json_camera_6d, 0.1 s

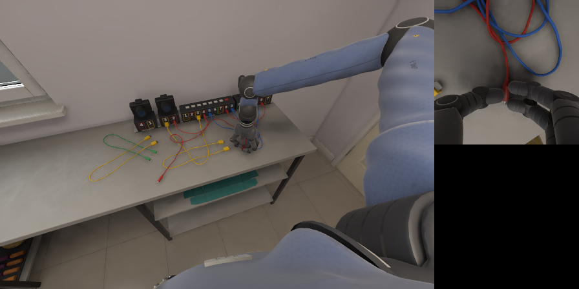R 142 20 908, 5 64 76, 91 29 -30, 4, tips 0 -15 159, 15 12 160, -15 12 161. Base. Head -19 49. Camera 711, 0 -66 -76
{"arm": {"position": [0.142, 0.020, 0.908], "rotation": [0.410, -0.710, 0.572, 0.911, 0.286, -0.297], "gripper": 0.004, "thumb": [0.000, -0.015, 0.159], "index": [0.015, 0.012, 0.160], "middle": [-0.015, 0.012, 0.161]}, "base": [0.000, 0.000, 0.000], "head": [-0.325, 0.851]}

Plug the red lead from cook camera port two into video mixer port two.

{"arm": {"position": [0.140, 0.027, 0.908], "rotation": [0.436, -0.703, 0.563, 0.899, 0.309, -0.310], "gripper": 0.000, "thumb": [0.000, -0.007, 0.155], "index": [0.015, 0.006, 0.157], "middle": [-0.015, 0.005, 0.157]}, "base": [0.000, 0.000, 0.000], "head": [-0.325, 0.851]}
